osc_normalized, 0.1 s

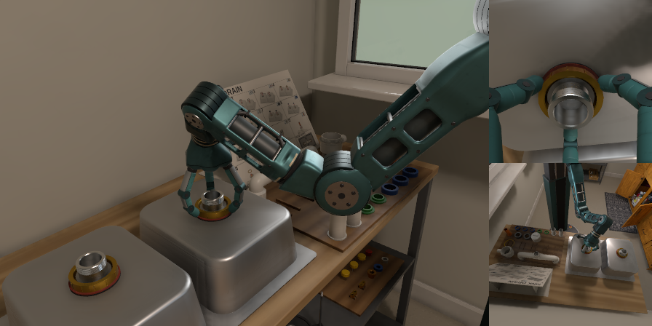R 529 -161 136, 0 0 -100, -17 98 0, 70, tips 0 -43 152, 38 22 152, -37 21 152. Base. Camera 431 532 553, 3 -90 -43, -100 -2 -4

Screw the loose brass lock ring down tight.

[0.000, 0.000, 0.000, 0.000, 0.000, -0.056, 0.25, 0.000, 0.000, 0.000, 0.000, 0.000, 0.000, 0.000, 0.000, 0.000, 0.000, 0.000, 0.000]
